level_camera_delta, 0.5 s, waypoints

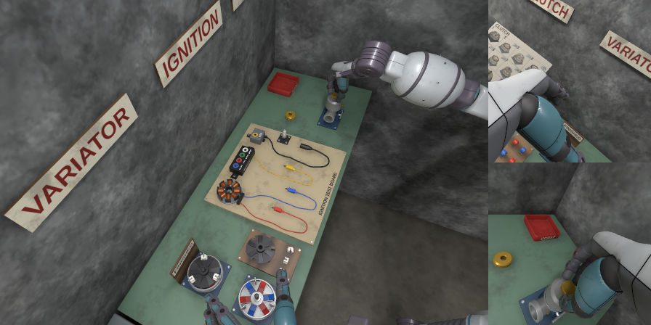R 295 790 871, -2 100 -1, -18 1 98, 27, tips 21 35 154, 34 82 155, 9 82 154. L -33 606 137, -31 47 83, 94 3 34, 119, tips 21 13 152, 30 -130 154, 6 -130 154. Base. Camera 921, -5 81 58, 100 7 0

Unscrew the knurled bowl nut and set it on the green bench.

R499500500500534498492t501504499i500495500m500495500 L500500500500500500500 B500500500
